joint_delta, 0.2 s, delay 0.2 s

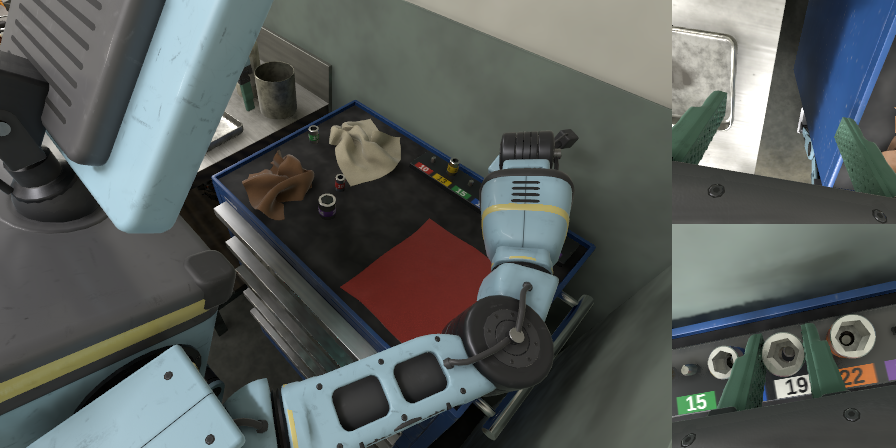R joints 110 29 -78 60 64 -68 33, 756 -255 206, 56 0 -83, 0 -100 0, 29. L joints 111 59 -69 98 89 -106 36, 507 361 243, 5 0 -100, -4 -100 0, 88. Torso joints 436. Base. Camera 117 -381 761, 44 45 -78, 73 -69 1

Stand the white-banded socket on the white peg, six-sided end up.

R496493500486499507495471 L500500500500500500500500 B500500500
